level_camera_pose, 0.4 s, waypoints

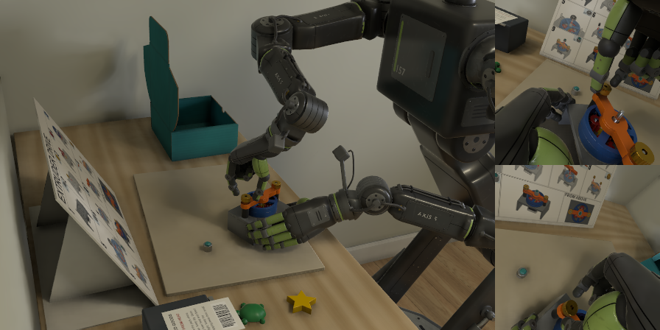R 26 612 1014, 0 100 0, -92 0 39, 16, tips 15 26 125, 15 69 126, 7 45 70, -10 41 63, -22 40 57. L 81 681 1025, -62 53 57, 68 0 73, 96, tips 16 15 121, 22 -111 120, 5 -111 125, -11 -103 122, -28 -104 103. Base. Camera 1529, 2 48 88, 100 -5 0
R506653503500600500408500539016t500500500i500500500m500500500r500500500l500500500 L520670506438553557568500573096t500500500i500500500m500500500r500500500l500500500 B500500500

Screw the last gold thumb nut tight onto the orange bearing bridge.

R506653503501600500411500454016m499500503r500500502l500500502 L520670506438554557568500573096t497488502i497514504m500511501r501501500
